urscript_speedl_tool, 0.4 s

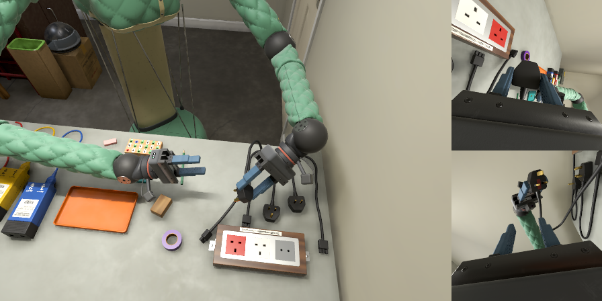R -62 630 407, 98 -21 -7, 21 98 -1, 46. L 70 641 340, -72 53 -45, -61 -79 5, 49. Camera 802, 2 81 59, 100 -2 0

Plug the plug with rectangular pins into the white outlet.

speedl(in_tool([0.000, 0.000, 0.001, 0.00, 0.00, 0.00]), a=5) # right
rq_move(149) # right
speedl(in_tool([0.088, -0.031, 0.019, 0.57, 0.00, 0.37]), a=5) # left
rq_move(164) # left
